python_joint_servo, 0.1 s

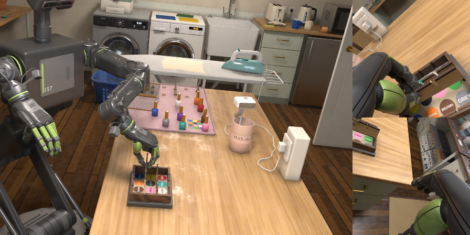R joints 143 86 -123 131 83 -73 39, 387 -314 1057, 0 0 -100, 99 15 1, 96, tips 15 -12 123, 21 106 124, 4 106 125, -13 107 122, -28 104 102. L joints 90 -6 -95 65 51 -99 106, 577 -45 947, 9 8 -99, -80 -58 -11, 0, tips 15 -39 124, 23 -53 125, 6 -54 125, -10 -43 56, -22 -42 51. Torso joints 399. Base. Camera 1207 -950 1626, -47 78 -41, 83 55 11
right.servo_j([2.498, 1.495, -2.140, 2.294, 1.454, -1.277, 0.681])
right.gripper.move(0.096)
right.move_thumb(0.015, -0.012, 0.123)
right.move_index(0.021, 0.106, 0.124)
right.move_middle(0.004, 0.106, 0.125)
right.move_ring(-0.013, 0.107, 0.122)
right.move_little(-0.028, 0.104, 0.102)
left.servo_j([1.571, -0.108, -1.665, 1.141, 0.886, -1.720, 1.850])
left.gripper.move(0.000)
left.move_thumb(0.015, -0.039, 0.124)
left.move_index(0.023, -0.053, 0.125)
left.move_middle(0.006, -0.054, 0.125)
left.move_ring(-0.010, -0.043, 0.056)
left.move_little(-0.022, -0.042, 0.051)
torso.move(0.399)
base.move(0.000, 0.000, 0.000)

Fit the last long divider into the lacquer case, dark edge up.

right.servo_j([2.498, 1.495, -2.140, 2.295, 1.455, -1.278, 0.682])
left.servo_j([1.553, -0.108, -1.672, 1.139, 0.869, -1.705, 1.862])
left.move_thumb(0.015, -0.048, 0.121)
left.move_index(0.022, -0.049, 0.124)
left.move_middle(0.006, -0.050, 0.123)
left.move_ring(-0.010, -0.043, 0.055)
left.move_little(-0.021, -0.042, 0.051)
